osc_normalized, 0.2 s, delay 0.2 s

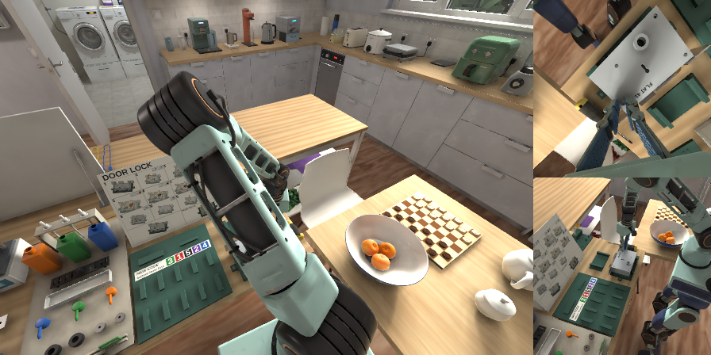R 413 -91 78, 0 -1 -100, 37 93 -1, 15. Base. Camera -4 105 771, 67 -27 -69, -37 -93 0

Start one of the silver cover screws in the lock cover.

[0.001, 0.002, 0.007, 0.004, 0.009, 0.655, 0.78, 0.000, 0.000, 0.000]
